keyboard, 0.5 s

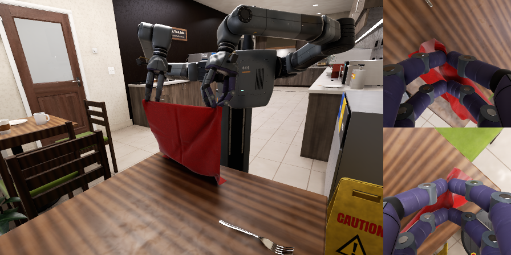R -175 133 818, -23 95 -20, -14 17 98, 0, tips 22 -7 176, 22 10 176, -22 7 176, -22 -5 176. L 72 133 642, -26 91 -33, -93 -32 -16, 0, tips 22 7 176, 22 -10 176, -22 -6 177, -22 6 177. Camera 1194, -1 32 95, 100 4 0

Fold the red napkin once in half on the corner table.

R> a39 f66 s54 i3 q1 l4 L> a38 f67 s53 k1 e1 j5 thumb 0 -9 -7 index 0 13 -11 middle 0 12 -12 ring 0 -12 -12
